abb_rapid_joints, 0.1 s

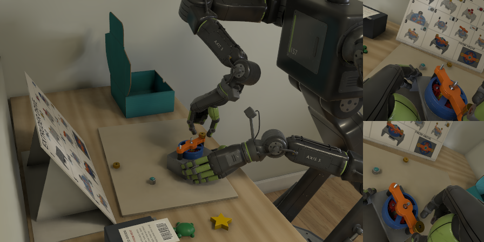R joints 95 4 -113 111 62 -95 141, 400 0 913, 0 0 -100, 86 -52 0, 16, tips 15 25 124, 15 68 125, 6 43 74, -10 40 66, -22 39 59. L joints -13 12 -23 120 -4 -38 79, 423 49 848, 41 -74 -53, -88 -48 -1, 96, tips 16 15 121, 22 -111 121, 5 -110 124, -12 -103 122, -28 -104 103. Torso joints 445. Base. Camera 826 994 1529, -30 -83 -48, -95 32 5
T_ROB_R: MoveAbsJ [95.4,4.1,-113.4,110.9,62.4,-95.0,141.5], vmax, fine, tool0;
T_ROB_R: g_MoveTo 15.6;
T_ROB_R: Set_thumb [14.9,25.1,124.5];
T_ROB_R: Set_index [14.9,68.5,125.1];
T_ROB_R: Set_middle [6.1,42.9,74.2];
T_ROB_R: Set_ring [-10.2,40.2,65.9];
T_ROB_R: Set_little [-21.5,39.4,59.2];
T_ROB_L: MoveAbsJ [-13.3,11.6,-22.8,119.5,-4.3,-38.3,79.3], vmax, fine, tool0;
T_ROB_L: g_MoveTo 96.0;
T_ROB_L: Set_thumb [15.7,15.3,120.6];
T_ROB_L: Set_index [22.1,-111.1,120.6];
T_ROB_L: Set_middle [5.2,-110.5,124.5];
T_ROB_L: Set_ring [-11.6,-102.9,122.5];
T_ROB_L: Set_little [-28.1,-103.5,102.7];
Set_torso [445.3];
Set_base [0.0,0.0,0.0];

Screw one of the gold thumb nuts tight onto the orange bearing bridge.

T_ROB_R: MoveAbsJ [100.8,10.2,-119.0,119.3,51.5,-79.3,124.4], vmax, fine, tool0;
T_ROB_R: g_MoveTo 15.4;
T_ROB_R: Set_thumb [15.0,24.7,124.5];
T_ROB_R: Set_index [14.7,67.9,125.0];
T_ROB_R: Set_middle [6.0,43.1,74.3];
T_ROB_R: Set_ring [-10.2,40.2,66.1];
T_ROB_R: Set_little [-21.2,39.2,59.4];
T_ROB_L: MoveAbsJ [-13.2,11.7,-22.7,119.5,-3.9,-38.5,79.4], vmax, fine, tool0;
T_ROB_L: Set_thumb [13.5,3.5,122.6];
T_ROB_L: Set_index [19.4,-96.9,124.9];
T_ROB_L: Set_middle [4.3,-99.0,125.9];
T_ROB_L: Set_ring [-10.9,-101.8,122.3];
